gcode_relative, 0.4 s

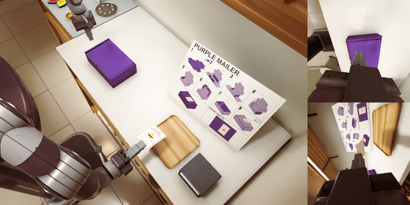R 368 -402 141, 99 7 -11, -11 0 -99, 0. L 498 186 168, 5 -2 -100, 97 -23 5, 0. Base. Camera 249 -635 917, 30 39 -87, 78 -62 -1

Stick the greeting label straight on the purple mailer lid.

T1 G91 G1 X28.1 Y84.8 Z2.6 A0.0 B2.5 C1.7 S0.0
T2 G91 G1 X13.2 Y-4.2 Z1.7 A-0.1 B-1.0 C0.0 S0.0
